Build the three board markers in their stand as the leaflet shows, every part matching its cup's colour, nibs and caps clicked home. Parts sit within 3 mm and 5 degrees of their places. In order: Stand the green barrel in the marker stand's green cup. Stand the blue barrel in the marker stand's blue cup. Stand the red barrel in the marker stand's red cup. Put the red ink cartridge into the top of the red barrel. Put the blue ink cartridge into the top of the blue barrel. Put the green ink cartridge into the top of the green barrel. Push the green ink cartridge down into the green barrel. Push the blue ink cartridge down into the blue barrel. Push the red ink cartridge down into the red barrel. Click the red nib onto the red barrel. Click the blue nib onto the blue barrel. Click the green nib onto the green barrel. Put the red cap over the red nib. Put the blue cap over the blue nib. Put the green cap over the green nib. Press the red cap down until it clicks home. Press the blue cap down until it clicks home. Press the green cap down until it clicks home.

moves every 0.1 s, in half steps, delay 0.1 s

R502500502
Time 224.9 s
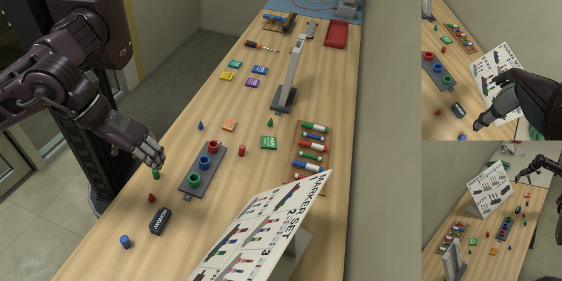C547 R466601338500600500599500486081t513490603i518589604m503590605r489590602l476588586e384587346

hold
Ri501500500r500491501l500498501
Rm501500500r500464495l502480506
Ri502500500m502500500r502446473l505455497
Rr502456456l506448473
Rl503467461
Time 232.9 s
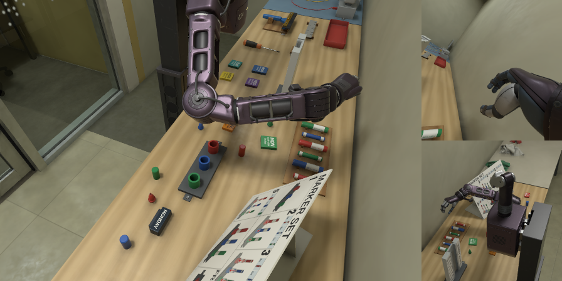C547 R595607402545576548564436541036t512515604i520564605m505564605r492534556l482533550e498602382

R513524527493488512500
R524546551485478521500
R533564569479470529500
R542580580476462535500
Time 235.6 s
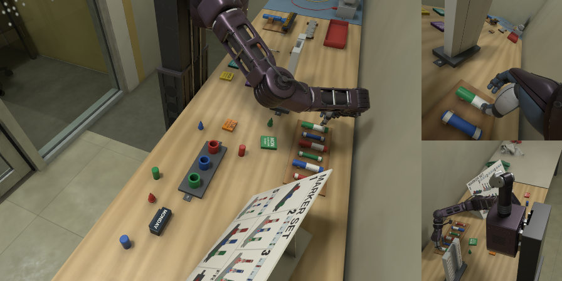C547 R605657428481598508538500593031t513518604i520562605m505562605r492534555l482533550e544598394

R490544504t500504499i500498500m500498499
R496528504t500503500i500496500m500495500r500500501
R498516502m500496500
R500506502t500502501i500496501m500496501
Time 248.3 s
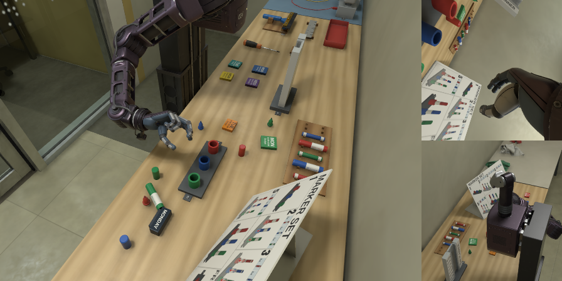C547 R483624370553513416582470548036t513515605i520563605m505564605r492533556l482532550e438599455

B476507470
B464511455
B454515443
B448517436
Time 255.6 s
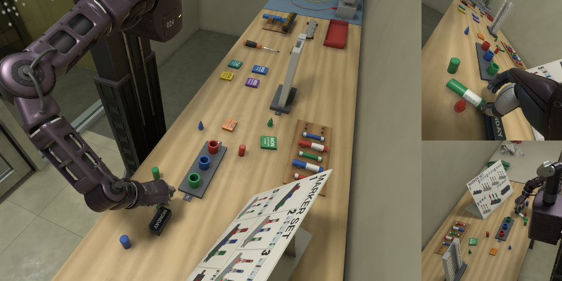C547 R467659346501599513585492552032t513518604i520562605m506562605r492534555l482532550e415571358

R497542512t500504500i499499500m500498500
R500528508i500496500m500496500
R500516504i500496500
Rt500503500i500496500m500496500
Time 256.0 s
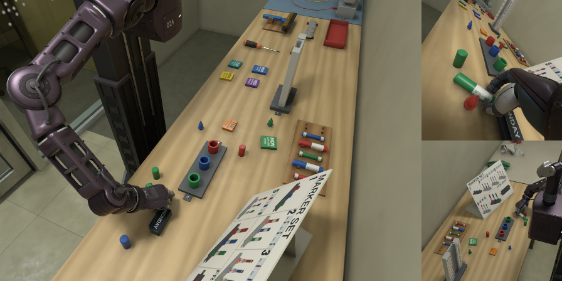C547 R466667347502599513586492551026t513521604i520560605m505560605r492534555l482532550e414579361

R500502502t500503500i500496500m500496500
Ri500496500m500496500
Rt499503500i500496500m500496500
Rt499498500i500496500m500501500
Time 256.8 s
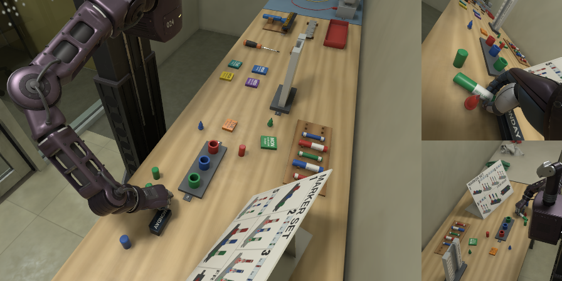C547 R466666347501599513585492551018t513524604i520555605m506555605r492534555l482533549e414579361

R500462500i499495499m499494498l501500498
R502466502r500500498l501500498
R502476502i499494498r500500498
Rr500500498l500500498
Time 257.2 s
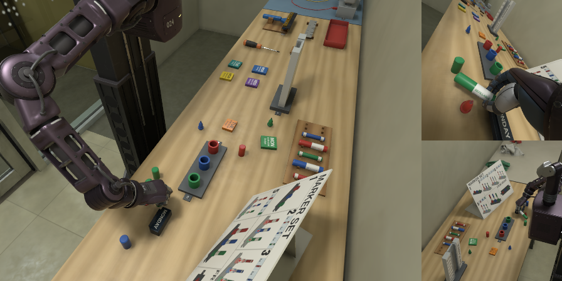C547 R466660347501599513585492551017t513525604i519555605m505555605r492534552l483533547e414572359

R500494502
Ri500495499r500500498l500500498
hold
R502498502498500500500
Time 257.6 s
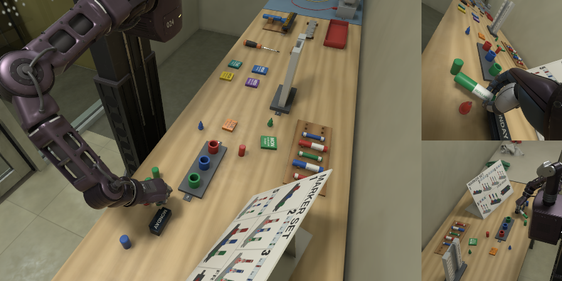C547 R466659347502599513585492551017t513525604i520555605m505554605r492534550l482533545e414570358

R510494494494498494500r500501498l500501499
R521486485487494489500
R541476468477492479500
R556468457469488469500
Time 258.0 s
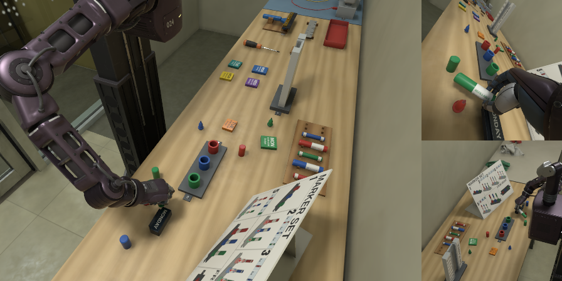C547 R469658345506600508584491554017t513525604i520554605m505554605r492535548l482534543e414570358

R568462449460486462500
R570458449458484458500
R562460463456484456500
R555462482454484454500
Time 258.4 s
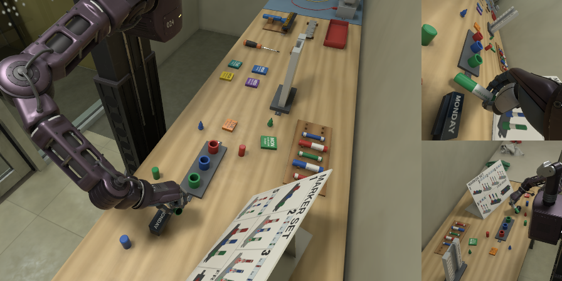C547 R482650335531594485575486564017t513525604i520554605m505554605r492535548l482534543e413573360

R542466506454484456500
R533468523454484456500
R522472541456482456500
R515476559454482454500
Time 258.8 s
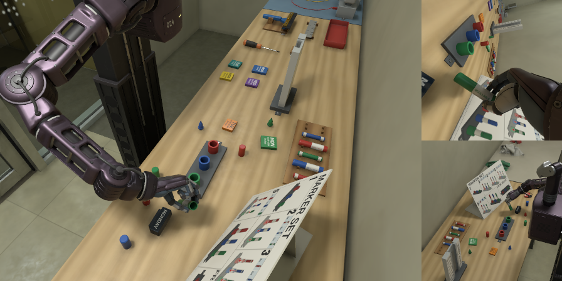C547 R491644335559573464563487577017t513525604i520554605m505554605r492535548l482534543e407582366

R504480584456482456500
R494482602456484456500
R489482609458484458500
R488484603462484462500
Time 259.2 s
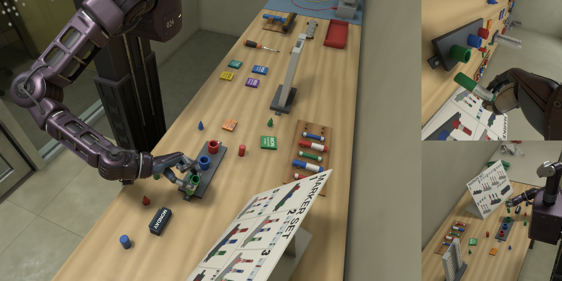C547 R492639351580540456551494586017t513525604i520554605m505554605r492535548l482534543e397596383

R492490580471488471500
R494494556479492481500
R499496528490496490500
hold
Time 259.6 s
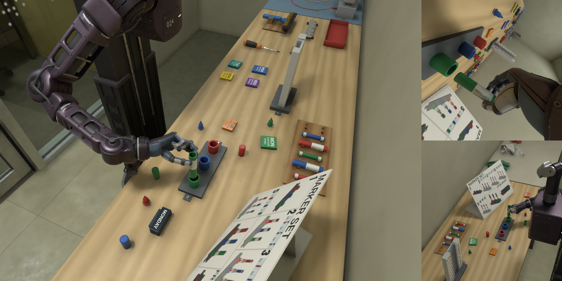C547 R490636365588517456544502590017t513525604i520554605m505554605r492535548l482534543e393606401

R502500502
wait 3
R504502502
R504506502
R504512502m501496499r500501499l500501499
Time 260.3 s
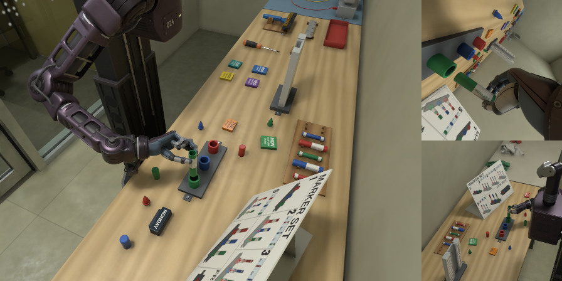C547 R490636366589516457543502590017t513525604i520554605m505554605r492535548l482534543e393606403

R504518502
R502522502
R502524502
R502530502
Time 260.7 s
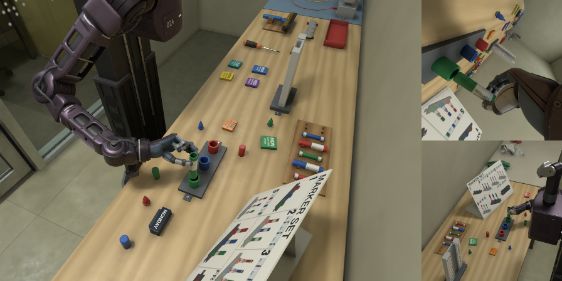C547 R490639366589516457543502590017t513525604i520554605m506555605r492536547l482535542e394608403

R502534502
R502536500
R502532500
R502524500
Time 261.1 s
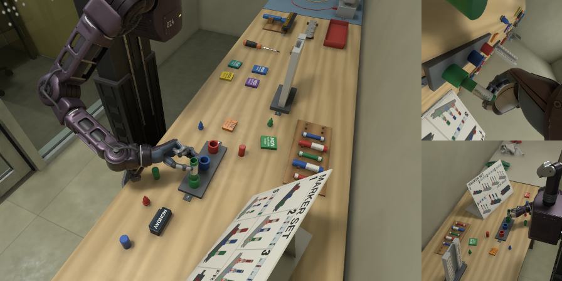C547 R490645366589516457543502590017t513525604i520555605m506555605r492536547l482535542e396611405

R502514502
R502506502
hold
hold
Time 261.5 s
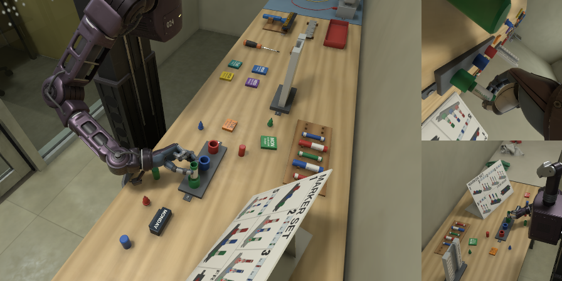C547 R490649366589516457543501590017t513525604i520555605m506555605r492536547l482535542e398613405

Rt500508498i499496499m499496499
Rt500503500i500498500m500499500
Rt500499500i500501500m500501500
Rt500497500i500503500m501503500
Rt500495500i500505500m500505500
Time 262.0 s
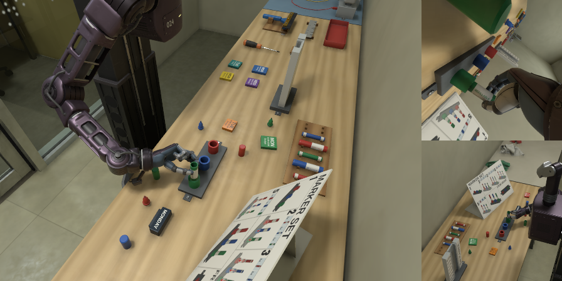C547 R490649366589516457544502590019t513524605i520555605m506555606r492536547l482535542e398613405

Rt500491500i500509500m500509500r500500503l500499501
Rt500493500i500506500m499507500r500499503l500499504
Ri500504500r500498506
Rr500500504l501499505
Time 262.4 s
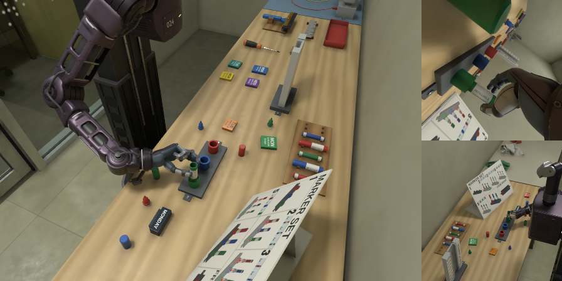C547 R490649366589516457544502590034t513516605i520563605m506563606r492535549l482534544e398612405

Rr500500503
Rr500500502l500499503
Rr500499502
hold
R498498502
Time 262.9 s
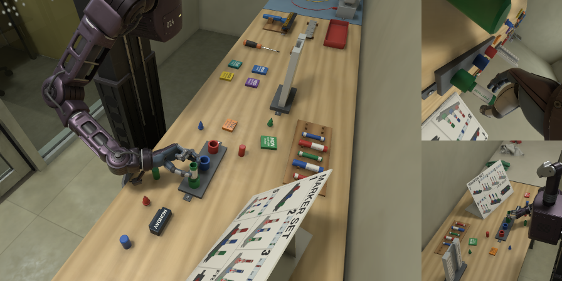C547 R490649366589516457543502590037t513515604i520564605m505565606r492534555l482532549e398612405

R490492506
R477480513
R469468519502500500500m500499500
R483452527510500500500
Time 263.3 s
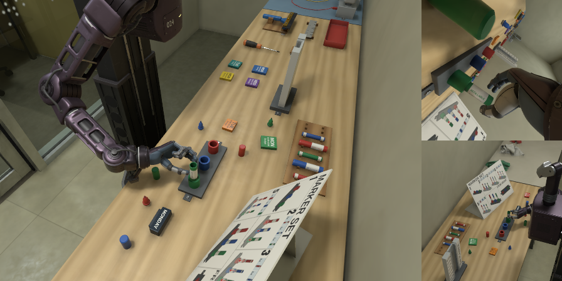C547 R487646367589516457544502590037t513515604i520564605m505565606r492534555l482532550e396611406

R512440536520498501500
R556436544536498500500
R592440552550500502500
R617448557560500501500
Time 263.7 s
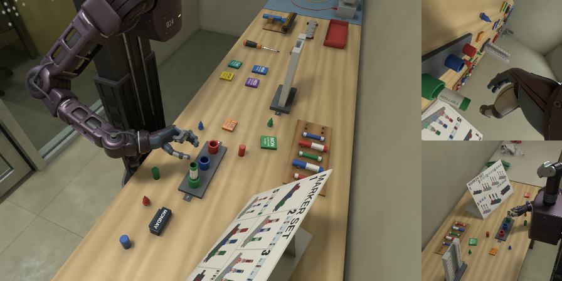C547 R491636374589524461543487589036t513515604i520564605m505564606r492534555l482532550e391605405

R623452561564500503500
R621458559564498503500
R617462555562496507500
R598476540557492518500
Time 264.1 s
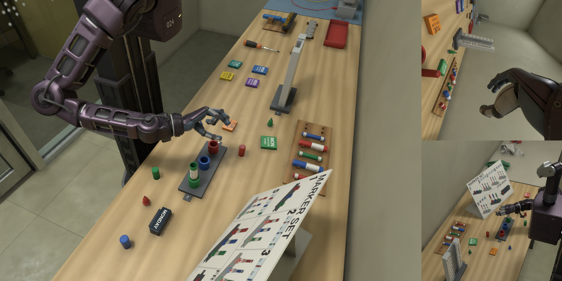C547 R514627386588540474544453576036t513515604i520564605m505564606r492534555l482532550e400606391

R575490523549486528500
R552506504544480538500
R538518492538476544500
R529522485534476547500
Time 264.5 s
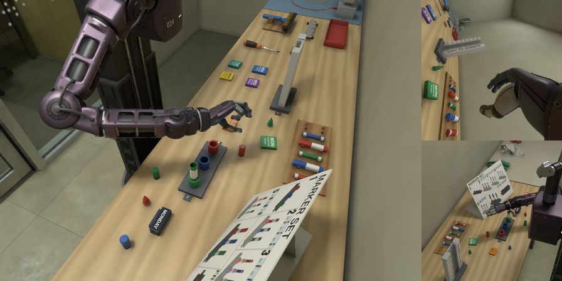C547 R527627390579561498548439563036t513515604i520564605m505564606r492534555l482532550e416600371

R525520483530476545500
R519516487524482535500
R514512491515486525500
hold
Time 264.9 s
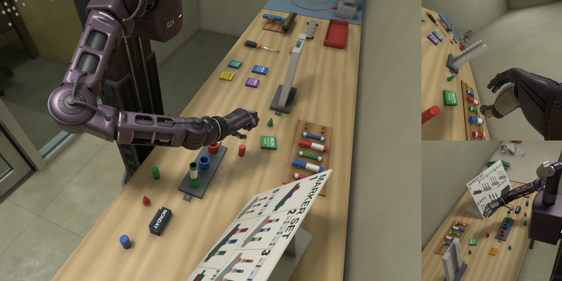C547 R531631388560578521556441559036t513515604i520564605m505564606r492534555l482532550e431588358

hold
hold
R500498502500500500500
hold
B502500504
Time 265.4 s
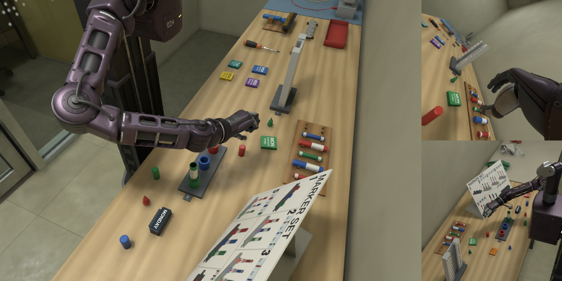C547 R531632388556579524557442559036t513515604i520564605m505564606r492534555l482532550e434587357

B507498515
B515496531
B523495547
R508504500 B529494559
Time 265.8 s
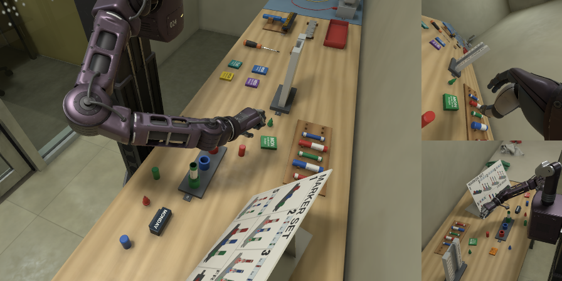C547 R539631391555579527553442562036t513515604i520564605m505564606r492534555l482532550e441587355

B533493568
B535493572
B535493571
B532494566
